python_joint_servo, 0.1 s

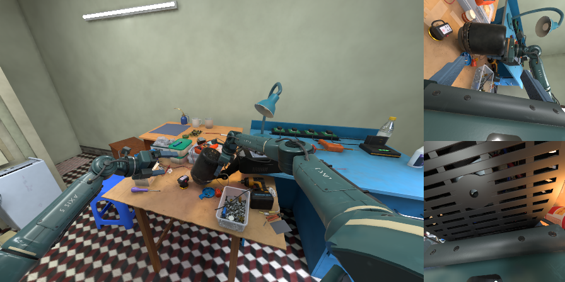R joints 85 41 -99 42 -66 64 -53, 642 -380 124, 26 27 -93, 74 -67 2, 75. L joints 63 6 -49 63 -90 50 15, 608 -121 261, 24 -90 -36, -42 -44 80, 110. Torso joints 437. Camera 105 -44 578, 80 -44 -41, -49 -87 0
right.servo_j([1.487, 0.715, -1.732, 0.725, -1.149, 1.125, -0.926])
right.gripper.move(0.075)
left.servo_j([1.096, 0.101, -0.859, 1.105, -1.577, 0.881, 0.263])
left.gripper.move(0.110)
torso.move(0.437)

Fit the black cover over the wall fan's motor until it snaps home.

right.servo_j([1.457, 0.646, -1.742, 0.635, -1.153, 1.125, -0.944])
right.gripper.move(0.065)
left.servo_j([1.103, 0.089, -0.855, 1.074, -1.567, 0.887, 0.245])
torso.move(0.435)
